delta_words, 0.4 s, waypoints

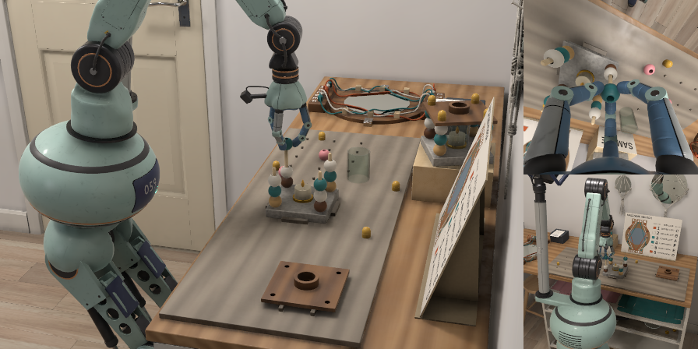R 34 711 1722, -1 100 0, 41 1 91, 23, tips 0 -20 145, 16 9 145, -17 9 145. Base. Camera 1640, -1 42 91, 100 3 0

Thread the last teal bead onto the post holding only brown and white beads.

R right 1 down 35 tipaway 0 close 15t500508497i486495494m516493492
